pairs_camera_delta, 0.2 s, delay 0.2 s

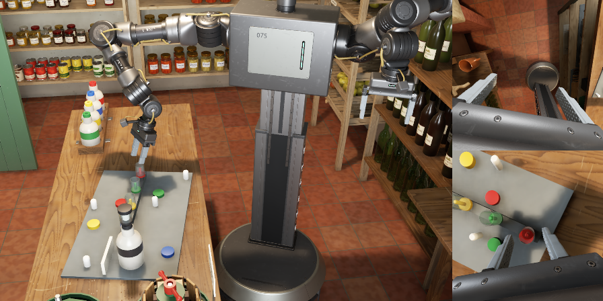R -334 23 1877, -29 89 36, -57 -46 68, 54. L 442 -96 1383, -1 83 55, -97 -14 20, 110. Base. Camera 1187, 1 -83 -55

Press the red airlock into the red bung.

R: position x=+4 y=+5 z=-1 rotation rx=-0.1 ry=+0.2 rz=+0.2 | L: position x=+0 y=-1 z=+1 | base forward=+0 left=+0 turn_left=+0.0
